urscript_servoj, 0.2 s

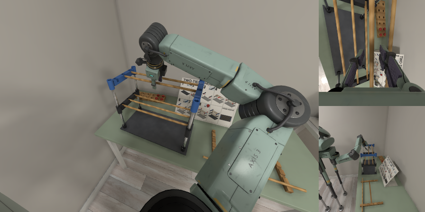R joints 34 111 -63 108 -89 92 -10, 706 219 365, 50 18 -85, 86 -6 50, 40. Torso joints 606. Base. Camera 236 29 626, 72 26 -64, 34 -94 0
servoj([0.5947, 1.9405, -1.0920, 1.8877, -1.5492, 1.5975, -0.1821])
rq_move(169)
set_torso([0.606])
set_base([0.000, 0.000, 0.0000])

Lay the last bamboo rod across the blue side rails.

servoj([0.5964, 1.9641, -1.0617, 1.8484, -1.5178, 1.6228, -0.2105])
